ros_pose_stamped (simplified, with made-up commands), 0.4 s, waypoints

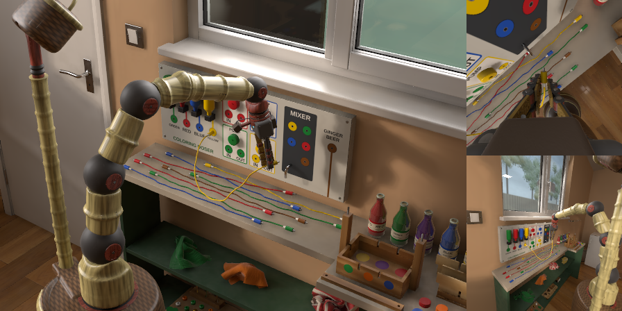R 651 41 196, 20 -5 -98, -27 -96 -1, 13. Base. Camera -512 -1530 1346, 47 73 -50, 84 -54 0
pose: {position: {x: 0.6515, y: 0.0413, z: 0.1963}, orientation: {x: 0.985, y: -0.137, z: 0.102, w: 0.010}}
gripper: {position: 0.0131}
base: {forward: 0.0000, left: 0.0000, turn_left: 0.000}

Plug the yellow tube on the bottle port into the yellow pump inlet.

pose: {position: {x: 0.6347, y: 0.1341, z: 0.1387}, orientation: {x: 0.981, y: 0.102, z: 0.163, w: -0.019}}
gripper: {position: 0.0118}
